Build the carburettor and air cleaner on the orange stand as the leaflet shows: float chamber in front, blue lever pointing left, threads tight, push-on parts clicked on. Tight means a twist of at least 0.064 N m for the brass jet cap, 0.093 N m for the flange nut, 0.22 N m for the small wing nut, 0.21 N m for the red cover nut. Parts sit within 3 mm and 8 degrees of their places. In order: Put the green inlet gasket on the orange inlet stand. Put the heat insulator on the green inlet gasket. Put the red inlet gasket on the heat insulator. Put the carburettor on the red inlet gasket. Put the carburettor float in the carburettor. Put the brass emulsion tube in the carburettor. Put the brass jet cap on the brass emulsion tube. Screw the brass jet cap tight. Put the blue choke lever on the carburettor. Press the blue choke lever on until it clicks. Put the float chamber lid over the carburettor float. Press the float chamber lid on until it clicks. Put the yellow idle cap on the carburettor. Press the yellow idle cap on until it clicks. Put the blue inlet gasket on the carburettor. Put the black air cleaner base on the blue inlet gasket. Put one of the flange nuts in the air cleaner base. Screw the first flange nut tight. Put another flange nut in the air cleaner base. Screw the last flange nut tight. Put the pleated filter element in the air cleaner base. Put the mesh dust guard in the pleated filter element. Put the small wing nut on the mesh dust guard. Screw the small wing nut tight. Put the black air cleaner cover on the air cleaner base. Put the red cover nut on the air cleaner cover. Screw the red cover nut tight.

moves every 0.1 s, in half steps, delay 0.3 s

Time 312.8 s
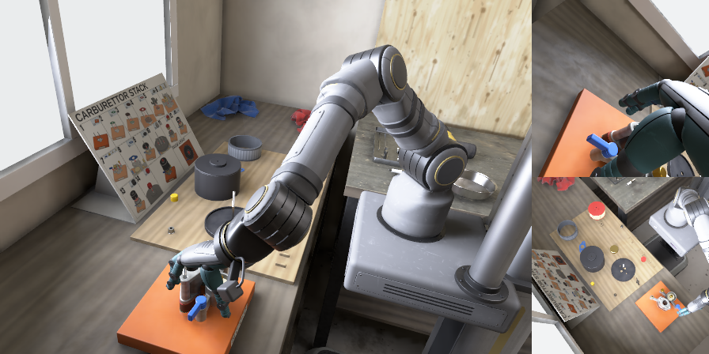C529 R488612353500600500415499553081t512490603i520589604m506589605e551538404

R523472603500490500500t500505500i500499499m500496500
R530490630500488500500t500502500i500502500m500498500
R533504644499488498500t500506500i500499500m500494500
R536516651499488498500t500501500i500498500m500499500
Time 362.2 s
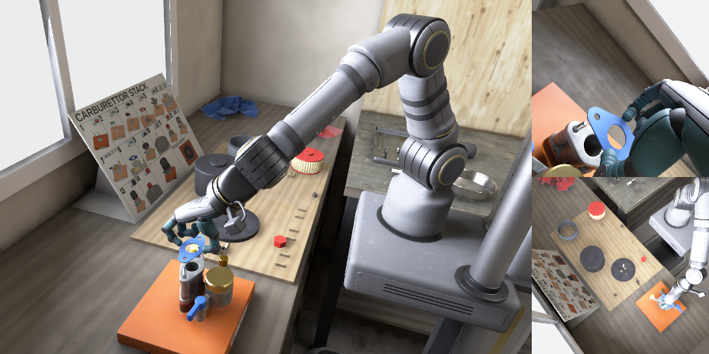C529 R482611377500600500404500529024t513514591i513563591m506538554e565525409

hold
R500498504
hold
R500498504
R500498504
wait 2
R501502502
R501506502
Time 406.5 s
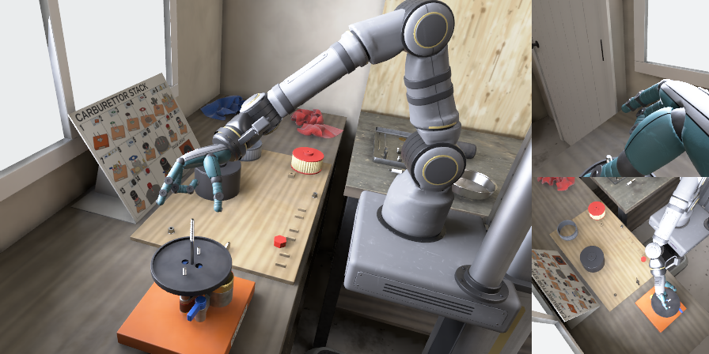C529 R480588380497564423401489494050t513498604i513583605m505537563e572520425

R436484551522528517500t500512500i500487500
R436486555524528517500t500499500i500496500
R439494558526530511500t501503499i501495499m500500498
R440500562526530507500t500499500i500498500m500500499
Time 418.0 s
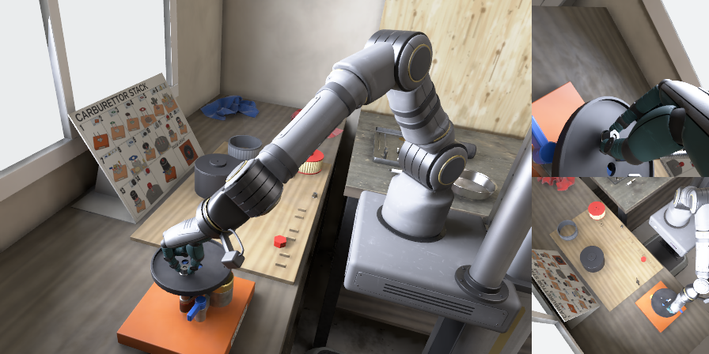C529 R480615371503599516402500522002t513529605i513550606m505538554e559531405

R501500504500572500500
R501500504500572500500
R501500504500568500500
R501500504500552500500
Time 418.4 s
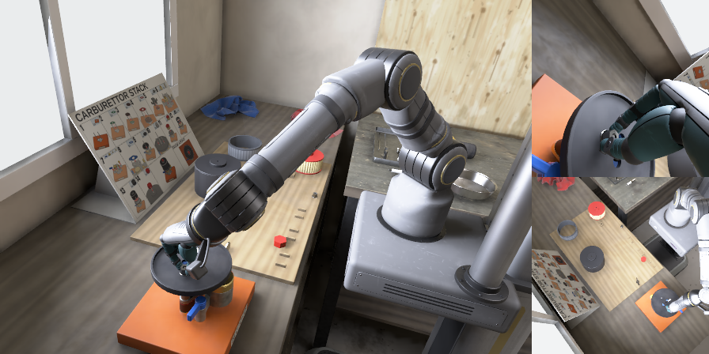C529 R480615371509599514419500558002t513529605i513550606m505538554e555537399

hold
hold
hold
hold
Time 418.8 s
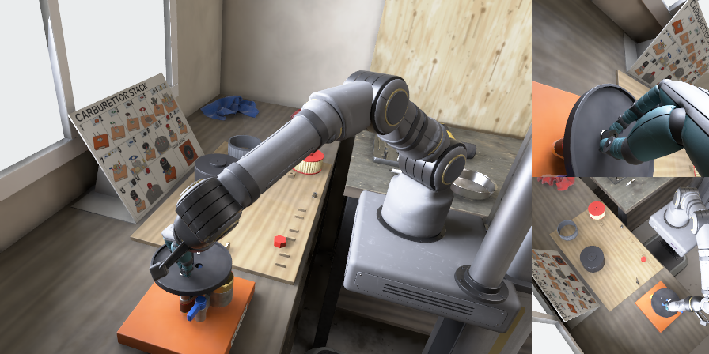C529 R480615371513599510443500582002t514529605i513550606m505538554e550545394

hold
R501498502500500500500
hold
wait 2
Rt500504499i501495499
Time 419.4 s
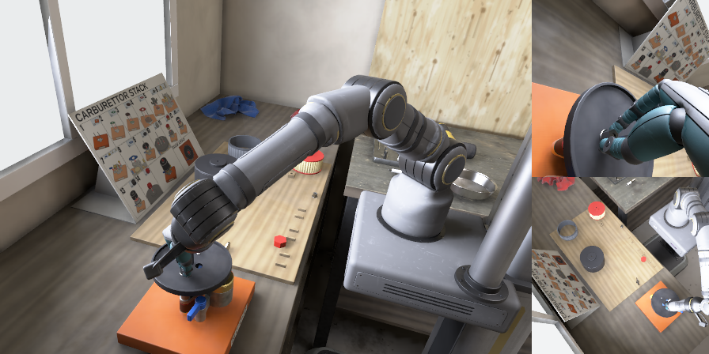C529 R480615371514599509446499584002t514529605i513550606m505538554e549547394

Rt500501500i500499500
Rt500499500i500501500
Rt500498500i500501500
Rt500498500i500502500
Rt500497500i500502500
Rt500494499i500505499m500500502
Rt499495499i499504499m500501503
Rt499497499m500499505
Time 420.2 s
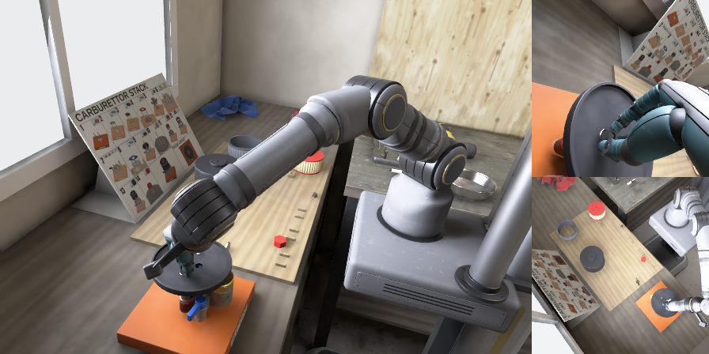C529 R480615371514599510446499584006t514527605i513553606m505538554e549547394

Rt499499500i499500500m500500503
R501498502m500500502
R501494502m500500502
R501486504499498498500
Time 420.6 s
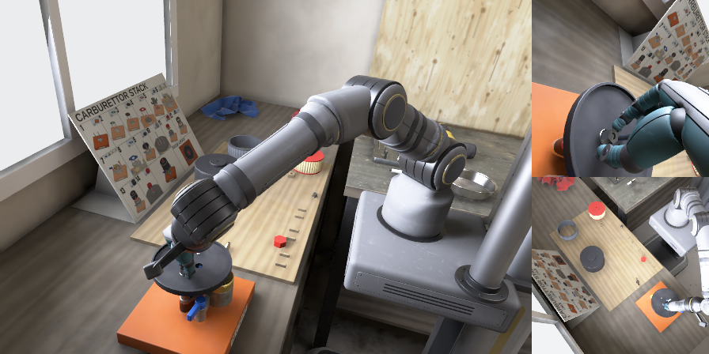C529 R480615371514599510446499584013t513522604i512557605m505537558e549547394

R501476504
R501470504m500500502
R501474502500500500500
hold
Rm500499501
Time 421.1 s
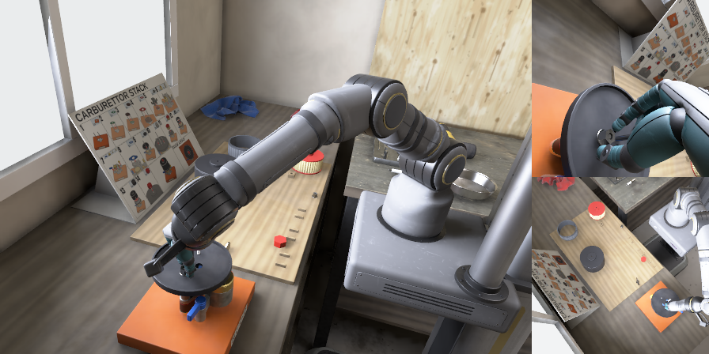C529 R480614371514599510445500584012t513522605i512556605m506537560e550546394

hold
hold
R499498503
Rt508504500i500506501m499500502
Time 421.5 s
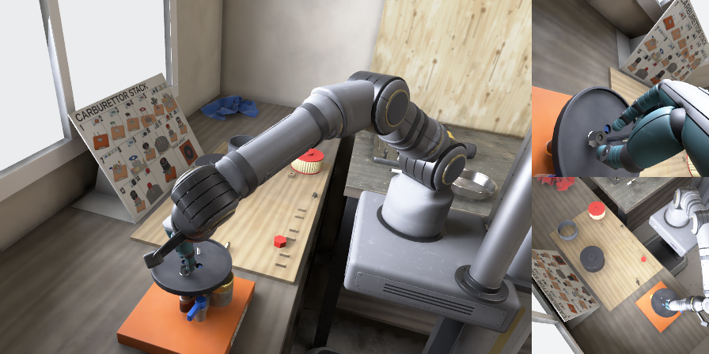C529 R480611371514599510445500584012t513522605i512556605m506537562e550545394

Rt529517495i500526499m499505521
Rt541533484i504548489m497537542
Rt535545470i507553478m497575532
Rt508550463i508535482m496585502
Rt493537471i507516488m502559482
Rt492519484i504507494m503517490
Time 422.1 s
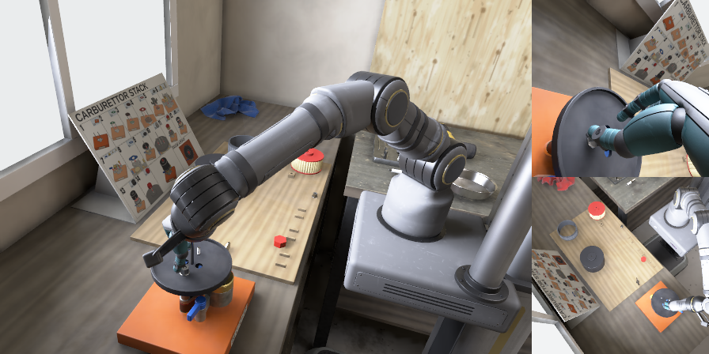C529 R480610371514599510445500584013t540536601i513581605m504542586e550545394

Rt495505496i500498502
Rt497492505i494475517m500475513
Rt492480510i492446523m500434505
Rt483468509i494436515m501423478
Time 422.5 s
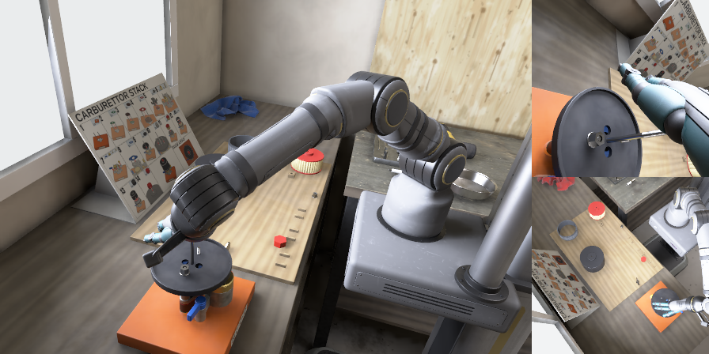C529 R480610371514599510445500584024t551584564i521617586m502624591e550545394

Rt474462499i498450504m502443462
Ri501473498m502477465
Rt486482496i501490498
Rt493491498m500499493
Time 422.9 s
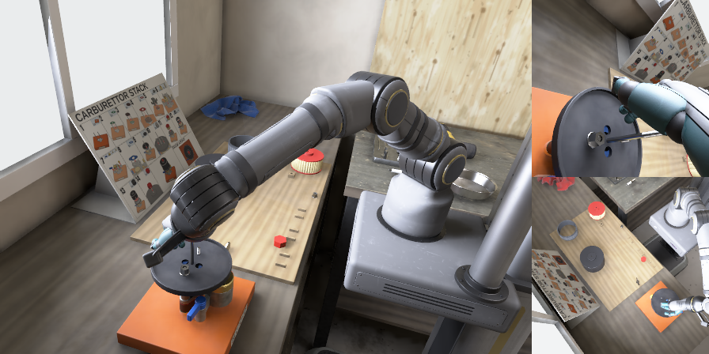C529 R480610371514599510445500584000t541568574i513571608m503560598e550545394

Rt497498498i500497499
R500500500503494501500t499498498i500496499
R501500497504486500500t499499499
R500500496508478503500
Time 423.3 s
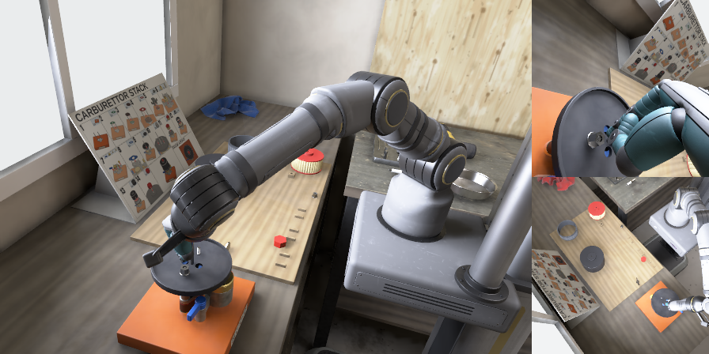C529 R480610371514599510445500584000t520539569i514544606m505537564e550545394

R500500496509470505500
R499500496511462506500
R498500494514454508500
R499502492514448509500
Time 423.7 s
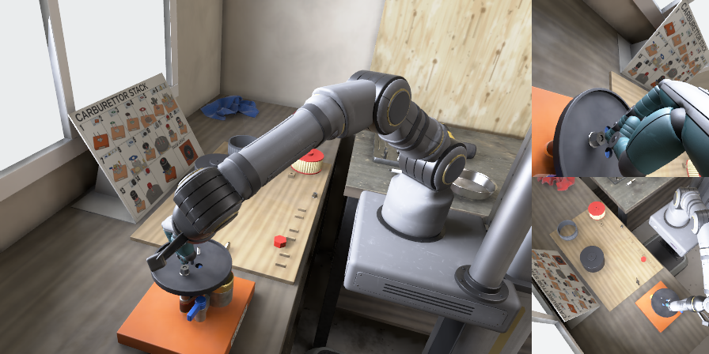C529 R480610371513598512441498580000t518537568i514541605m505537562e551545394

R501504491515444511500
R501502491514444514500
R501502491514446514500
R501502491511450513500
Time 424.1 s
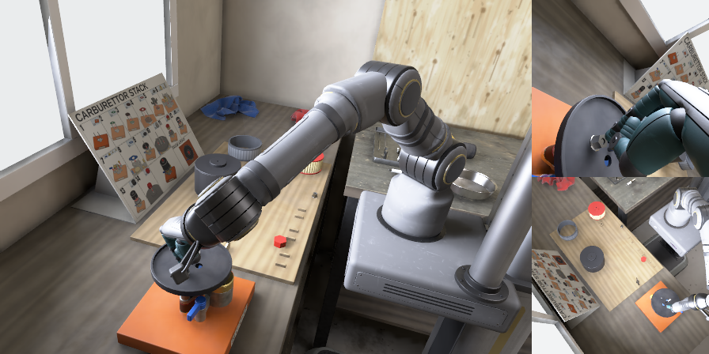C529 R480611370506598521425490565000t518537568i514541605m505537562e554540394

R500504494509456512500
R500504496506462510500
R499504498506470509500
R500514500502478506500
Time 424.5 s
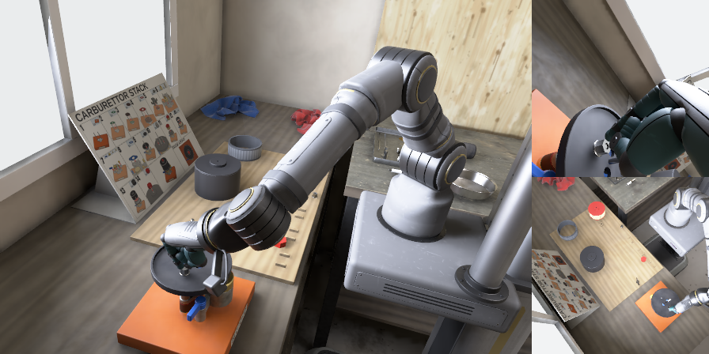C529 R479611368491596528410480539000t518537568i514541605m505537562e559535396

R501526502501488504500
R501528502
hold
hold
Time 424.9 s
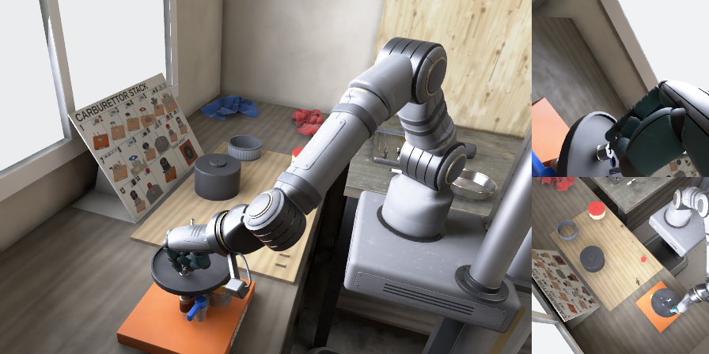C529 R479612368481594529406475522000t518537568i514541605m505537562e562532397

hold
hold
R495498510
R494498517
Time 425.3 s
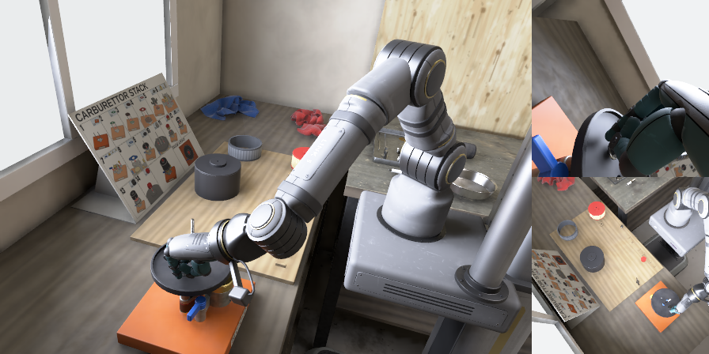C529 R479616368480594528405474519000t518537568i514541605m505537562e561533396

R494498524
R497500525
R502500523
R509500522
R514498520
